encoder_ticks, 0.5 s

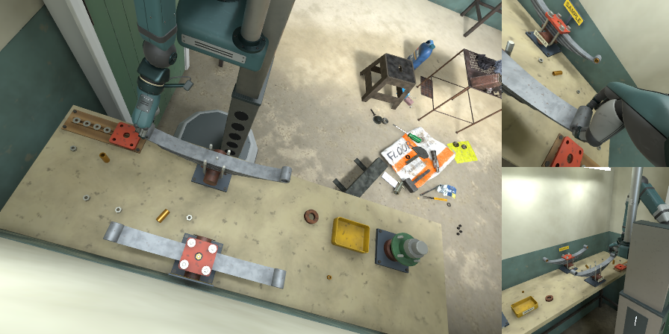R joints -76 40 136 -35 -13, 154 412 165, 14 0 -99, 5 100 1, 14, tips 14 25 123, 16 63 122, 7 45 63. Torso joints 824. Base. Camera -98 741 866, -10 -41 -91, -95 -23 21
1179,2502,3600,1653,1897,14,14,25,123,16,63,122,7,45,63,824,0,0,2048

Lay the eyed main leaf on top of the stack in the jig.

1181,2500,3600,1660,1893,43,15,9,124,15,89,125,7,44,71,824,0,0,2048
